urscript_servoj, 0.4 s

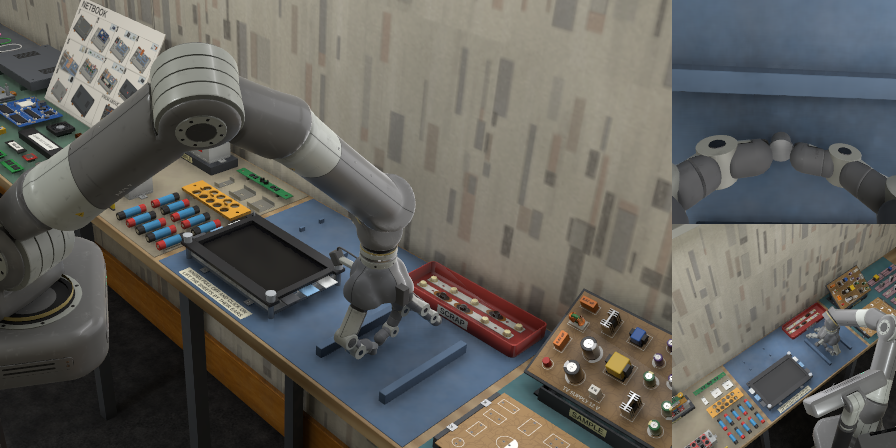R joints 38 44 46 107 -57 54 -12, 594 -22 14, 2 1 -100, 88 47 2, 12, tips 0 -21 157, 30 123 159, 0 14 159, -30 123 158. Torso joints 693. Base. Camera 222 -1080 899, 23 83 -50, 97 -25 3
servoj([0.6652, 0.7740, 0.7990, 1.8644, -0.9962, 0.9428, -0.2118])
rq_move(235)
set_thumb([0.000, -0.021, 0.157])
set_index([0.030, 0.123, 0.159])
set_middle([0.000, 0.014, 0.159])
set_ring([-0.030, 0.123, 0.158])
set_torso([0.693])
set_base([0.000, 0.000, 0.0000])

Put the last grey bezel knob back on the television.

servoj([0.6834, 0.7164, 0.8372, 1.8649, -0.9541, 0.9969, -0.2562])
rq_move(255)
set_thumb([0.000, -0.016, 0.156])
set_index([0.030, 0.110, 0.168])
set_middle([0.000, 0.008, 0.156])
set_ring([-0.030, 0.111, 0.167])
set_base([0.000, 0.000, 0.0001])
